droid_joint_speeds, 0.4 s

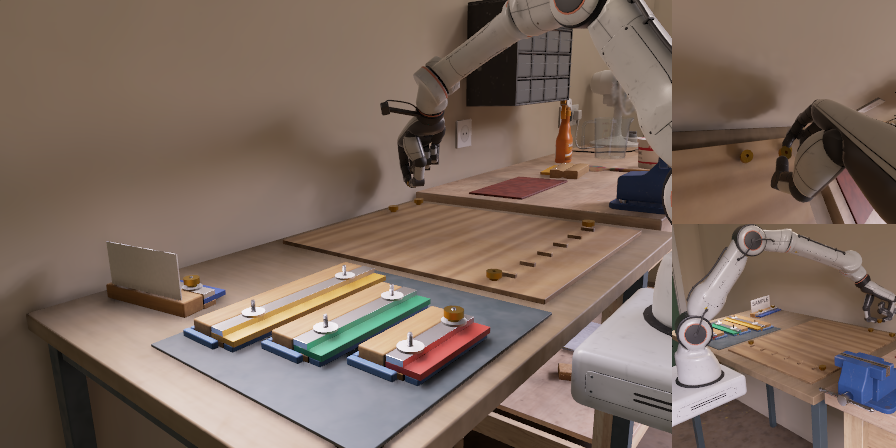R joints 21 32 79 -31 40 23, 775 -289 63, 0 0 -100, 77 -64 0, 8, tips 24 45 154, 25 86 156, 9 64 89, -14 61 79, -31 59 72. Torso joints 435. Camera -38 858 317, 67 -71 -24, -73 -68 -4

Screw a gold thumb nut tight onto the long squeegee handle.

[-0.12, -0.38, 0.38, 0.22, -0.05, -0.32, 1.00, 0.000, 0.000, 0.000, 0.000, 0.000, 0.000, 0.000, 0.000, 0.000, 0.000, 0.000, 0.000, 0.000, 0.000, 0.000, 0.000]
